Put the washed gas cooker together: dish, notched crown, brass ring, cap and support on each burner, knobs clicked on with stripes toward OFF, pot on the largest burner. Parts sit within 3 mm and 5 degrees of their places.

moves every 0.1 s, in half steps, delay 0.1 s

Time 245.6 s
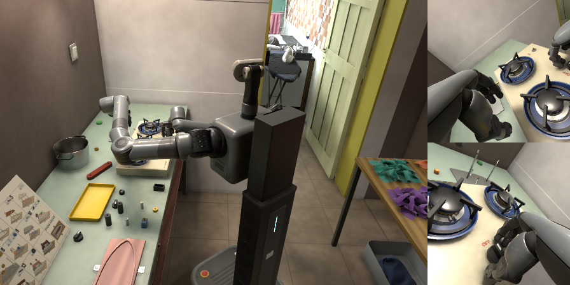C530 R444716632499600501452498587044t516516624i526577625m506576625r487540565e542695625 L390693622506599511494511401047t516485623i526421625m506421624r487460566e419663513

R502452501
R500440500t500498500i500503500m500502500e485476511
R500436500e488460524
R500440500i500502500m500502500e488458524
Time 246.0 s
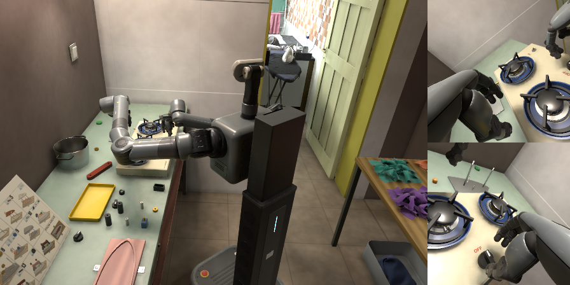C530 R444705633498600501452498587044t516516624i526577625m506577625r487540566e540692627 L390693622506599511494511401047t516485623i526421625m506421624r487460566e419663513

R501454498
R503470500
R500486500
hold
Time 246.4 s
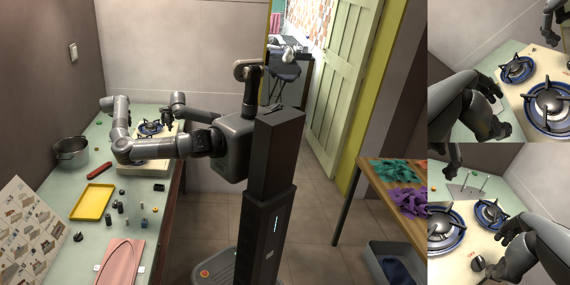C530 R444696633499600501452498587047t516515624i526578625m506578625r487540566e538685630 L390693622506599511494511401047t516485623i526421625m506421624r487460566e419663513

R500500500
hold
B500500501
B500500506
B500500516
B500500528
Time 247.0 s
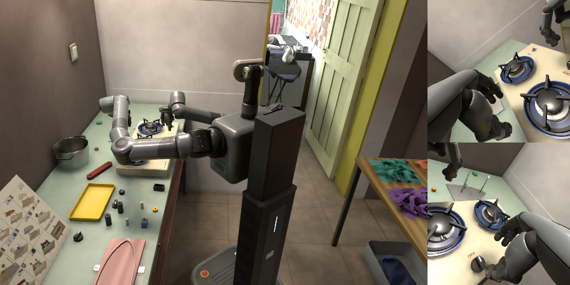C530 R443696632499600501451498587047t516515624i526578625m506578625r487540566e537685630 L389693622506599511494511401047t516485623i526421625m506421624r487460566e419663513

R498500496 L498500496 B500500539
B500500549
L498500496 B500500557
R498498499 B500500563
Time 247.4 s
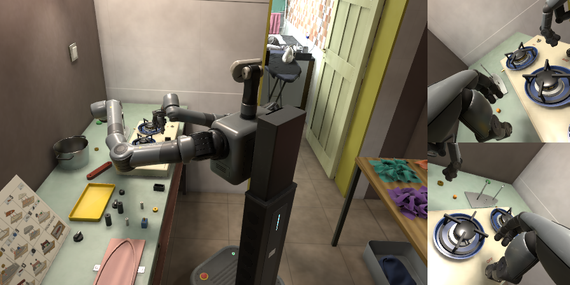C530 R433696620499600501442498582047t516515624i526578625m506578625r487540566e526685628 L380693604504599511505511401047t516485623i526421625m506421624r487460566e422663499

B500500569
L501498498 B500500574
B500500578
R501500498 B500500580
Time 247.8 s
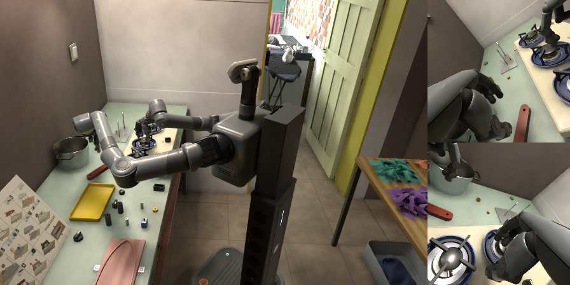C530 R416696595498600501427498568047t516515624i526578625m506578625r487540566e506685622 L368693568502599512525511404047t516485623i526421625m506421624r487460566e430663474

R501500498 L501500498 B500500580
B500500579
B500500576
B500500573
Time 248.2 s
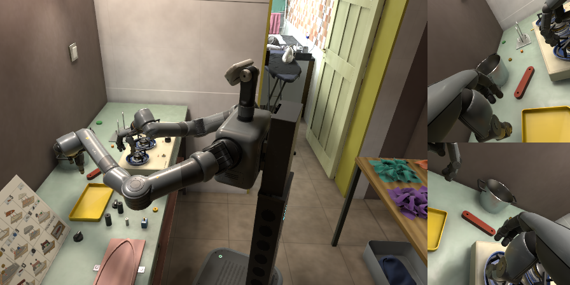C530 R404696562498600501413498549047t516515624i526578625m506578625r487540566e486685609 L364693524499599512547511412047t516485623i526421625m506421624r487460566e447663448

B500500567
B500500560
L500498503 B500500551
R500500503 B500500542
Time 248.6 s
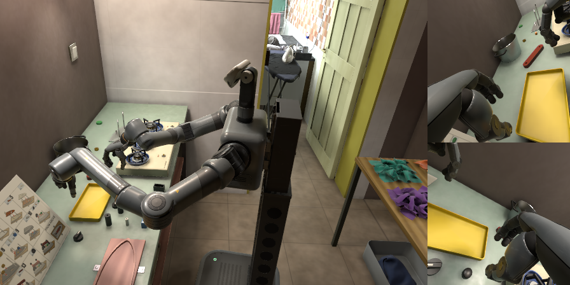C530 R401696532498600500405498530047t516515624i526578625m506578625r487540566e470685595 L369693487497599512564511424047t516485623i526421625m506421624r487460566e466663429

L499500504 B500500533
R500500506 B500500523
B500500512
L499498504 B501500497
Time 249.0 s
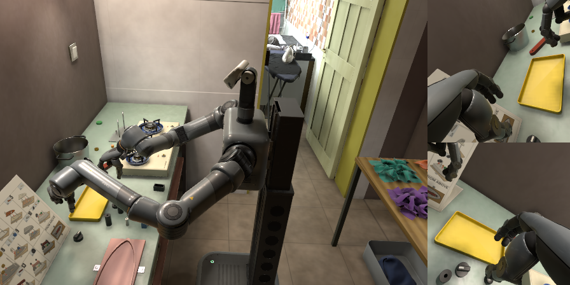C530 R401696516498600500402498520047t516515624i526578625m506578625r487540566e464685586 L374693468496599511572511431047t516485623i526421625m506421624r487460566e476663421

B505500479
R499500504 L498500506500502500500 B510500461
B513499450
R495502506 B513499453
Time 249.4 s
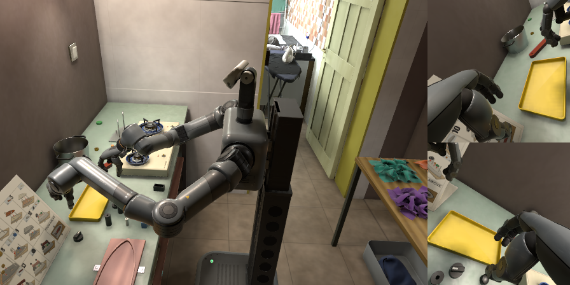C530 R399696523498600500403498524047t516515624i526578625m506578625r487540566e465685591 L370693477496599512568512428047t516485623i526421625m506421624r487460566e469663425

R499500504 L500500503 B509500468
R504498498
R508496491 L508496491
hold
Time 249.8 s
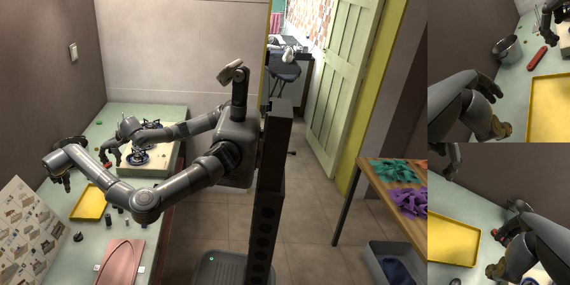C530 R394697541498600500406499534047t516515624i526578625m506578625r487540566e468685600 L360694498498599511560511421047t516485623i526421625m506421624r487460566e454663434

R500498497500500500500 L500500497
hold
hold
hold
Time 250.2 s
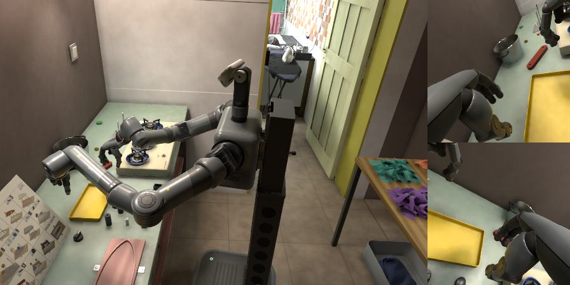C530 R395696538498600500406498533047t516515624i526578625m506578625r487540566e467685598 L361693495497599512561511421047t516485623i526421625m506421624r487460566e456663433

hold
hold
hold
R500502500500494500500 L501504496500506500500
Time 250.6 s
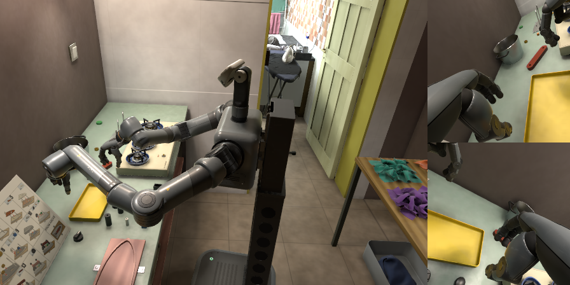C530 R395696538498600500406498533047t516515624i526578625m506578625r487540566e467685599 L362693495497599512560511421047t516485623i526421625m506421624r487460566e456663433

R501502496500488500500 L505506488500512500500
R502502488500480500500 L507506482497518500500
R502500486500474500500 L508506475497524500500
R503500484500468500500 L508504470497530500500
